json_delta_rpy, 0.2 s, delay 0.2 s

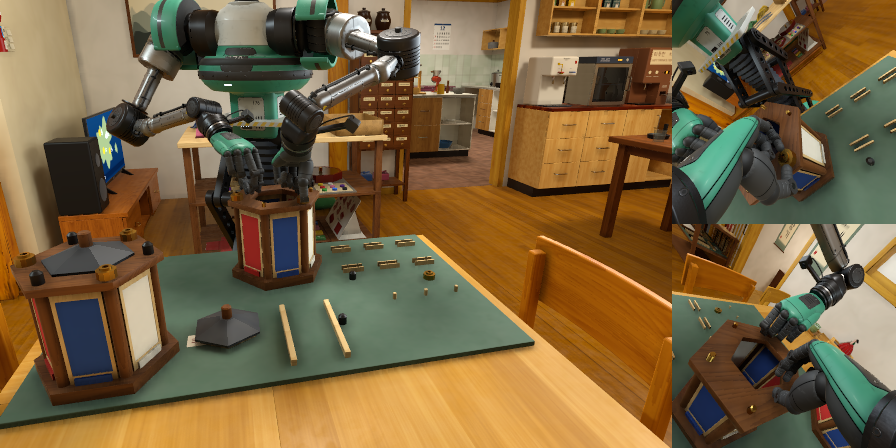R 364 127 213, 15 22 -97, 55 79 26, 15, tips 15 32 124, 24 62 125, 6 62 125, -10 40 66, -21 39 60. L 389 251 197, 1 -1 -100, 89 46 1, 12, tips 17 -26 107, 18 -62 107, 7 -44 71, -10 -40 62, -21 -39 57. Base. Camera 1255 513 468, -92 -20 -34, -21 98 0

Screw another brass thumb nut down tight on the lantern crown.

{"right": {"grip": 0.29}, "left": {"position": {"x": -0.4, "y": 0.3, "z": 0.2}, "rotation": {"roll": 0.1, "pitch": 0.0, "yaw": -10.3}, "grip": 0.00, "thumb": {"thumb_x": -0.3, "thumb_y": 1.2, "thumb_z": 0.4}, "index": {"index_x": -0.7, "index_y": -0.7, "index_z": 0.9}, "middle": {"middle_x": 0.0, "middle_y": 0.0, "middle_z": -2.8}, "ring": {"ring_x": 0.0, "ring_y": 0.0, "ring_z": -1.2}, "little": {"little_x": -0.3, "little_y": -0.1, "little_z": -1.5}}}
